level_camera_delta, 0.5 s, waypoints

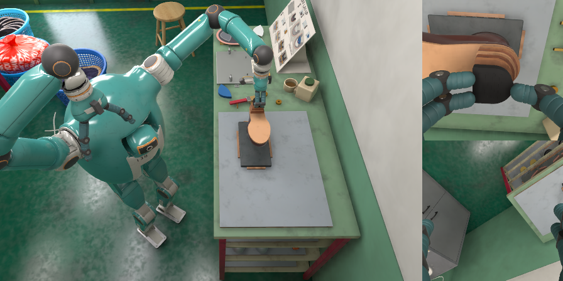R -287 652 488, 16 98 -11, 58 -1 82, 126, tips 0 -75 146, 12 74 147, -12 74 147. L 174 969 898, 1 100 -2, 0 2 100, 34, tips 0 26 130, 12 -25 131, -12 -25 131. Base. Camera 1225, -2 81 58, 100 2 0

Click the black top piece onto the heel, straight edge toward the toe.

R500500500 L500510500500501500485t500484491i500513494m500513494 B500500500
